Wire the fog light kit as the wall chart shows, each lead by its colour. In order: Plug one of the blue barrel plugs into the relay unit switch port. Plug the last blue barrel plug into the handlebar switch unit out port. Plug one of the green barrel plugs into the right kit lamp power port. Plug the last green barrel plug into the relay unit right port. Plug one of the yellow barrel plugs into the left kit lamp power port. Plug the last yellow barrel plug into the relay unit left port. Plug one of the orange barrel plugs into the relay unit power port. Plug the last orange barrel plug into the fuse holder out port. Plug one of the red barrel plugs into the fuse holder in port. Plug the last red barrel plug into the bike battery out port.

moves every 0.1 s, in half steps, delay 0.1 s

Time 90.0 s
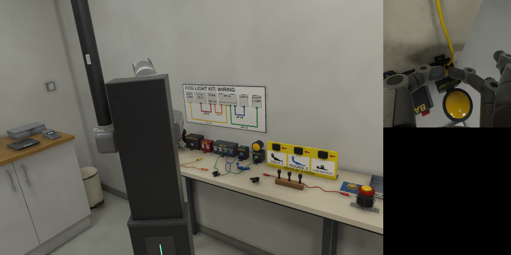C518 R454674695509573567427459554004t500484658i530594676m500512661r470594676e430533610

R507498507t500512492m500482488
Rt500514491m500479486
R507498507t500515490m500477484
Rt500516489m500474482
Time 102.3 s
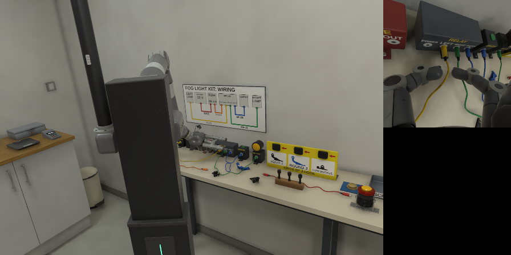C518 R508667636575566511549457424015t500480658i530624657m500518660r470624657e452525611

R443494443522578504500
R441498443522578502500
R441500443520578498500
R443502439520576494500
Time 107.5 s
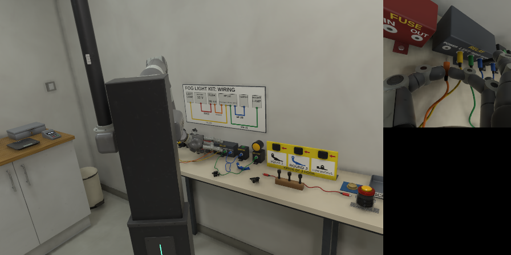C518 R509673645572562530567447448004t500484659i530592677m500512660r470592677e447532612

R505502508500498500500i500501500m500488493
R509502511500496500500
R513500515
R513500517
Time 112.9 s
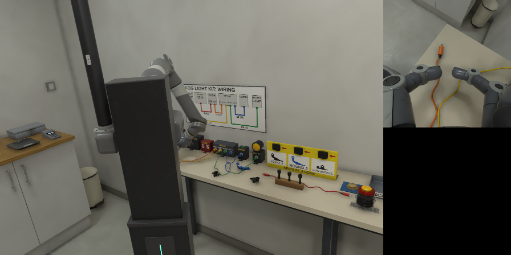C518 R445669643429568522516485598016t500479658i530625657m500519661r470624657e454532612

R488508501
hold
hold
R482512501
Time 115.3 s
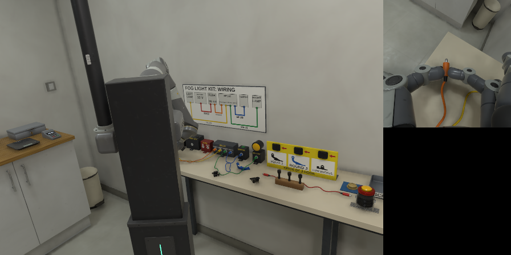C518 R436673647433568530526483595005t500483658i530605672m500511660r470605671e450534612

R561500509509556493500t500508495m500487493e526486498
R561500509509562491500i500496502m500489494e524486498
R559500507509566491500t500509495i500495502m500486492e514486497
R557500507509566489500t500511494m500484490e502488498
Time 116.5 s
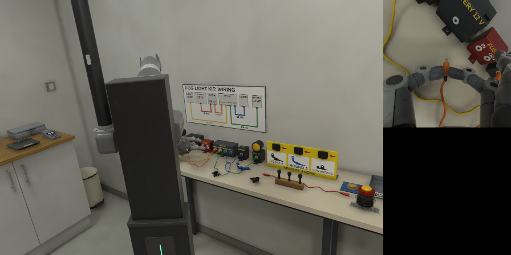C518 R475673652536567565590457494004t500484659i530595676m500511660r470599675e440528611

R547500508497556488500e425518488
R545498506497550488500e451518492
R545498506497544490500
R551498506495540492500
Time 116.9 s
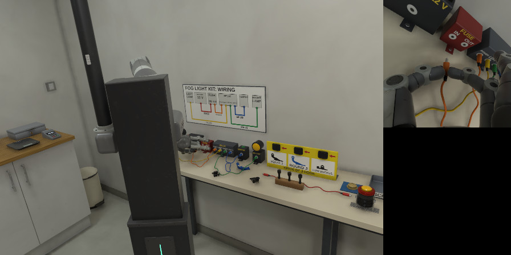C518 R488672653565564541576450458004t500484659i530595676m500511661r470599675e427532609

R551496508495532492500
R539502511498518496500
R525506514t500515489i500499500m500478485
R513504509t500512492i500497501m500483490r500498501
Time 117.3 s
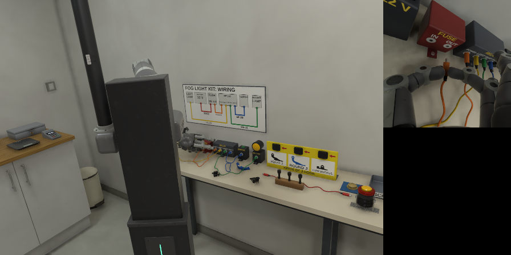C518 R496672654572562529567447448004t500484659i530595676m500511661r470599675e430534610

Rt500509494i500496502m500488493
R500500500i500499501
Ri500501500
R502500502r500500499
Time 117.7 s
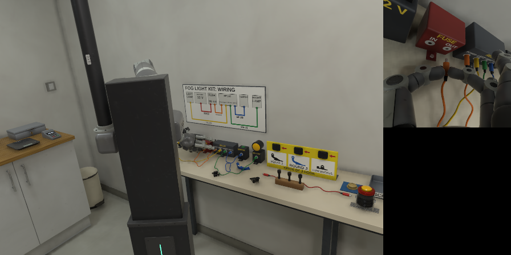C518 R497673655572562529567447449004t500484659i530592677m500511661r470598676e431535610

R507500507
R511502511502498498500
R513502513i500501499r500497501
R513500515
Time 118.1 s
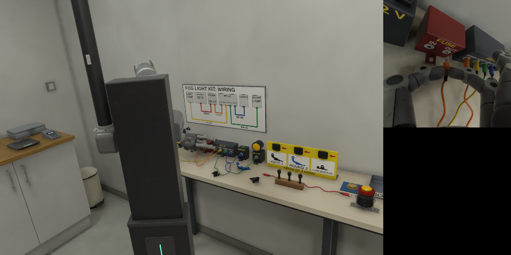C518 R499673657573561530567446449004t500484659i530593677m500511661r470597675e432537611

R511498515
R507500509
R504500506
R504498506
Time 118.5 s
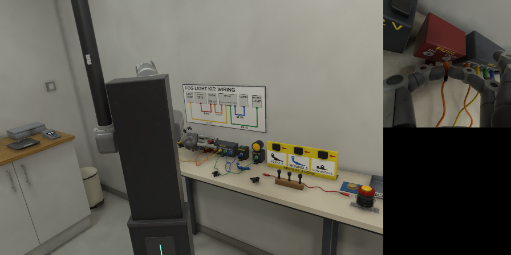C518 R501673659573561530567446449004t500484658i530594676m500511661r470594676e433537611

R504498506i500501500m500487492
R506498505t500511493m500484491
R506498505t500512492m500482489
R507498507t500514491m500480487
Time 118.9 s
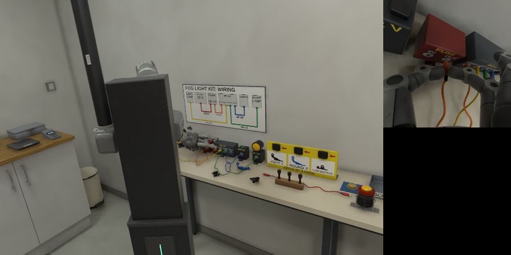C518 R501673660573562530567446449004t500484658i530595676m500511661r470594676e434537611

Rt500515490m500477485
R509498509t500517489m500475483
R516498519
R520496524
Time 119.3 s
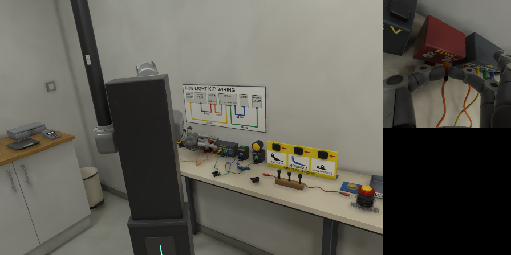C518 R501673660573562530567446449004t500484658i530595676m500511661r470594676e434537611

R520496522
hold
hold
hold
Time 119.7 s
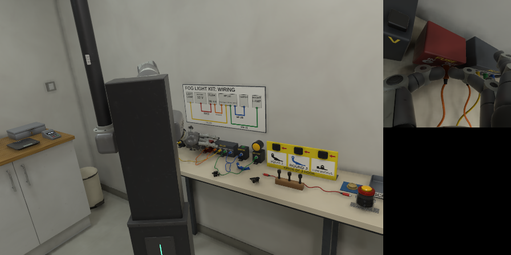C518 R503673662572562530567446449004t500484658i530595676m500511661r470594676e436538611

R504498504
R500500498
R498500496500500500500
Rt500513492m500481488
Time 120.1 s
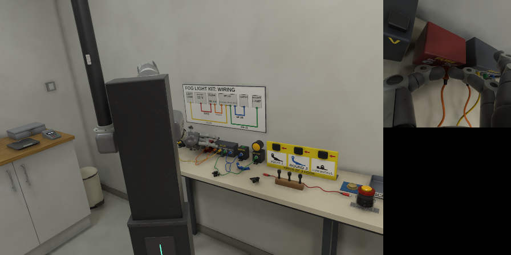C518 R503673662573561531567446449004t500484659i530595676m500511661r470594676e435538611

R500500498t500505497m500493496
R502500500t500499500m500501500
Rt500498500m500502500
Rt500496500m500504500
R500500500t500495500m500505500
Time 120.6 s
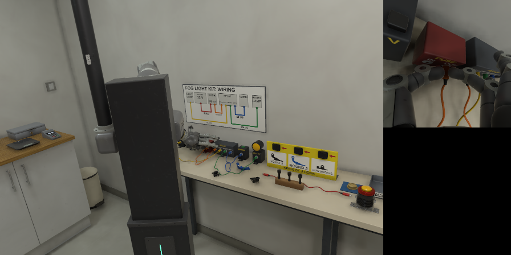C518 R503673662573562530567446449007t500482659i530595676m500513661r470594676e435538611

Rt500497500i500514492m500506500r500514493
Rt500499499i500520489r500520489
Ri500520488m500502499r500522486
R498496498i500516488r500516489
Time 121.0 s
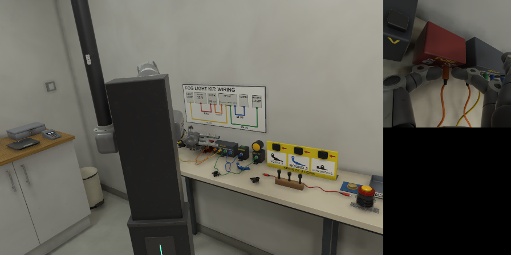C518 R503673662573562530567446449015t500480658i530610668m500518661r470609669e435538611

R489480489504496504500i500511491r500511491
R482464477509492507500r500507495
R491462467511490511500i500504497
R505468461513488515500r500504497e536442495
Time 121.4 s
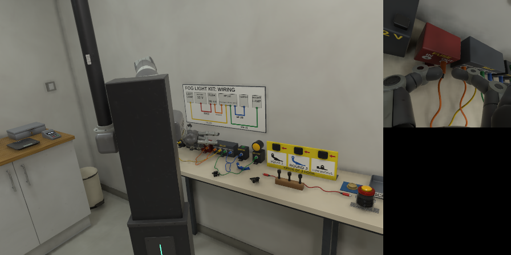C518 R500668659569563536571451449015t500480658i530623658m500518660r470622659e433532610

R511472461513486517500i500501499r500502498e576440498
R511472461513486517500e588446495
R513472459516484519500
R520472450520482522500r500503497
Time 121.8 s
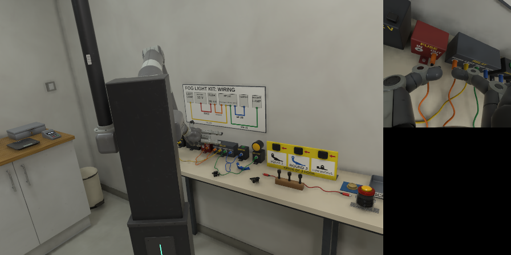C518 R502660649554566551583468454015t500480658i530624657m500518660r470622660e450517608

R529474443522480526500
R533474441524480528500
R535474441525480530500
R537476437525480532500
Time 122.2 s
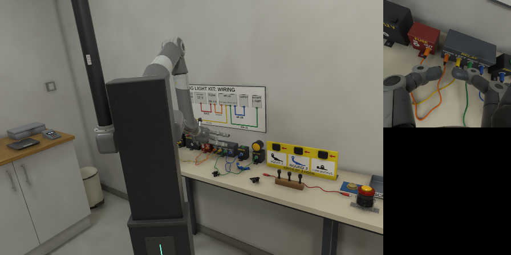C518 R507655638536566567592490461015t500480658i530624657m500518660r470622659e472512604

R543478436527482532500e644510440
R549478432527484532500
R558480423527488532500
R565480414527494532500e629532405
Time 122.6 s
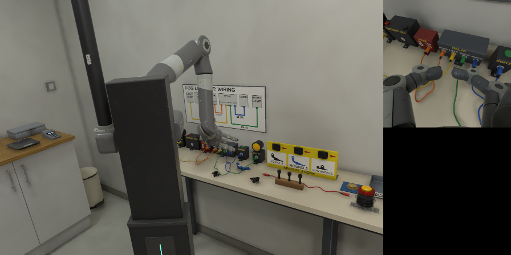C518 R516650624512557581594519473015t500480658i530624657m500518660r470622659e502513591

R574480406526502526500e614534398
R580484403524512520500e600534395
R582486405519524510500e582528397
R584490405512536501500e564518404
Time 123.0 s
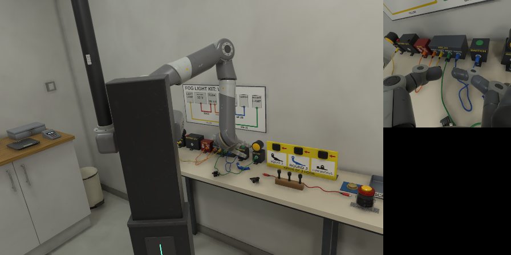C518 R534645601511542590586541470015t500480658i530624657m500518660r470622659e531520564

R583492409503546492500e545508418
R583494413495552484500e530498431
R583496417485558483500e514486453
R585500417477564484500e500478480
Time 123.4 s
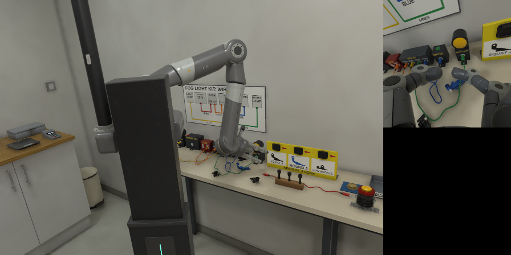C518 R554643581547542577572532438015t500480658i530624657m500518660r470622659e538519549

R588502418469568487500e487468507
R588504420463568493500e471458533
R586506423462568501500
R586506427464568507500e458450546
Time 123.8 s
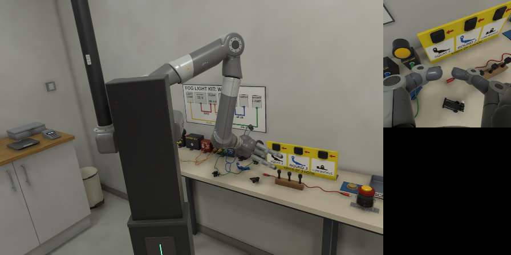C518 R571645564576552539539511409015t500480658i530624657m500518660r470622659e535513552

R590508426467568515500e476454504
R592514426472566520500e489470491
R593520430482560522500e493492507
R591520440488552521500e496512520
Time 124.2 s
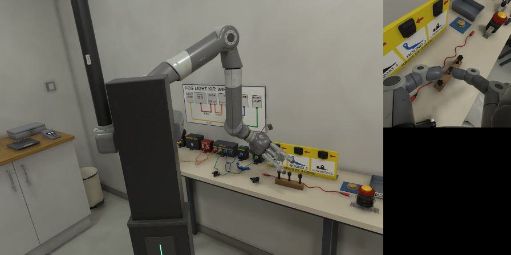C518 R592648545576564488491492401015t500480658i530624657m500518660r470622659e530505554

R586522451494544519500
R581524457499536514500
R581526459501532510500e522550498
R589534457502532506500e540564469
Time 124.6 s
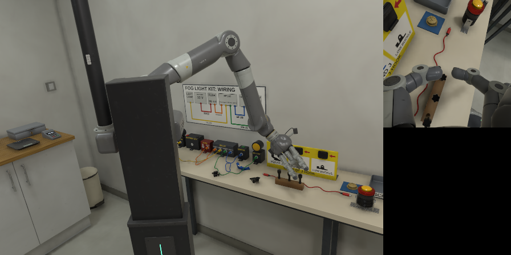C518 R610653533560571464462486409015t500480658i530624657m500518660r470622659e531511557

R596544452504530504500e550580446
R595550454504526502500
R581552461504522500500
R558546473502514498500
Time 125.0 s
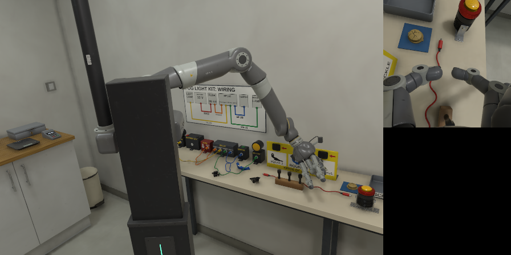C518 R631664523549574453443487419015t500480658i530624657m500518660r470622659e541528547

R537538483502506498500
R520522494502502498500
R506506498
hold
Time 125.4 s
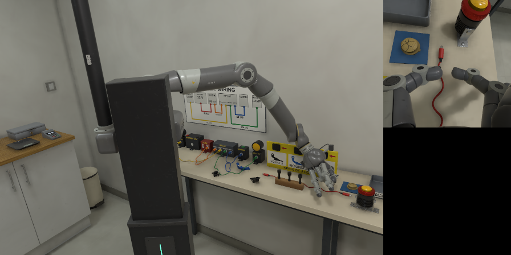C518 R638670519546574451438488423015t500480658i530624657m500518660r470622659e545542540

hold
R513512493
R529526484
R535532481500502500500
